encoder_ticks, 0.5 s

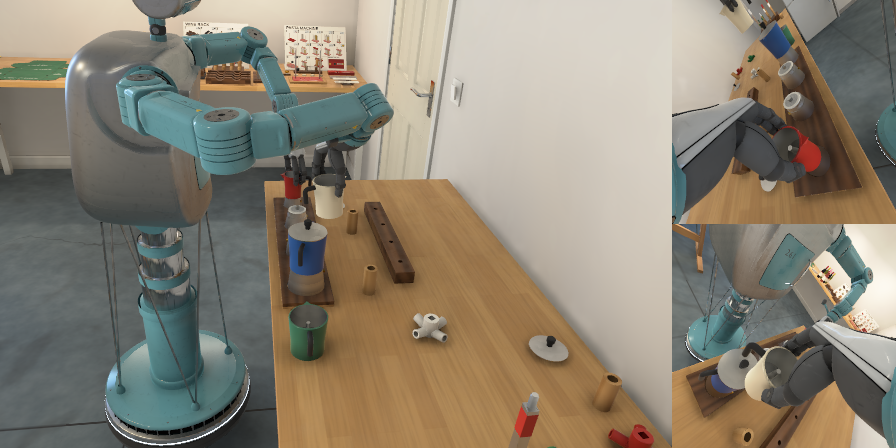R joints 97 61 -85 86 127 -95 -86, 433 -306 1082, 0 0 -100, -43 90 0, 64, tips 15 10 124, 21 92 127, 4 85 125. L joints 100 51 -124 120 74 -25 2, 387 131 911, 1 0 -100, -32 95 0, 53, tips 15 -13 124, 21 -81 125, 4 -79 125. Torso joints 341. Base. Camera 281 -1303 1532, 15 87 -48, 99 -14 5
3149,2737,1086,3031,3494,971,1073,64,15,10,124,21,92,127,4,85,125,3187,2624,639,3417,2891,1758,2075,53,15,-13,124,21,-81,125,4,-79,125,341,0,0,2048

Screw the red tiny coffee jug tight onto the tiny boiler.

3151,2735,1087,3028,3495,969,1074,49,14,18,125,21,93,127,4,77,124,3157,2613,671,3357,3131,1733,1739,34,17,-42,118,20,-62,122,4,-69,123,340,0,0,2048
